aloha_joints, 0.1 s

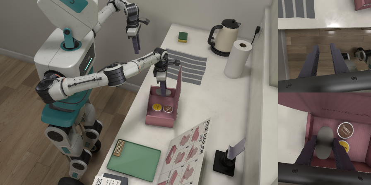R joints 109 -12 -113 55 112 -74 58, 545 92 94, 18 1 -98, 7 -100 0, 42. L joints 113 74 -81 130 107 -104 59, 342 295 196, 18 0 -98, 0 -100 0, 30. Torso joints 391. Base. Camera 586 -985 1179, -12 68 -72, 98 21 4
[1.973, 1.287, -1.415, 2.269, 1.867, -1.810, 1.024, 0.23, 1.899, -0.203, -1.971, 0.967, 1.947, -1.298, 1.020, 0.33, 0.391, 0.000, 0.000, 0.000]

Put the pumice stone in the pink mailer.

[1.971, 1.289, -1.416, 2.273, 1.865, -1.808, 1.024, 0.23, 1.848, -0.213, -2.038, 0.990, 1.936, -1.213, 1.045, 0.28, 0.393, 0.000, 0.000, 0.000]
